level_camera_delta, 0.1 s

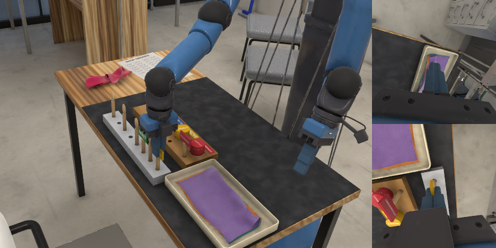R -41 691 888, 0 100 0, -85 0 -53, 5. L 314 602 731, -30 91 -28, -68 -41 -61, 0. Base. Camera 790, 3 56 83, 100 -6 0

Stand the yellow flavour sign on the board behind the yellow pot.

R500497500500500500499 L500500500 B500500500
